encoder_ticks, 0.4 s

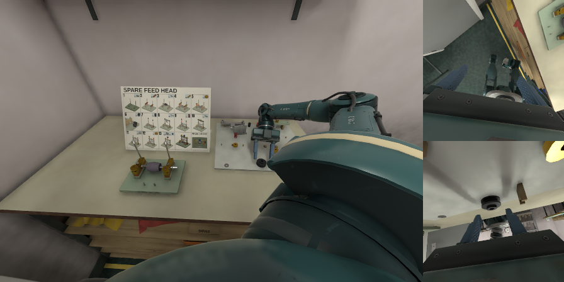R joints 82 85 -109 72 -53 105 34, 253 -500 890, -46 60 -65, -79 -61 -1, 53. L joints 136 50 -98 122 129 -98 72, 305 177 1165, 0 0 -100, 0 -100 0, 110. Torso joints 393. Base. Head -42 40. Camera 92 -57 1330, 57 -51 -64, -67 -74 0
2981,3019,805,2871,1443,3237,2436,53,3595,2619,930,3435,3519,936,2873,110,393,0,0,2048,1569,2502

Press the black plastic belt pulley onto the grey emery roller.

2943,2990,789,2842,1454,3204,2400,53,3595,2619,930,3436,3519,936,2873,110,393,0,0,2048,1571,2503
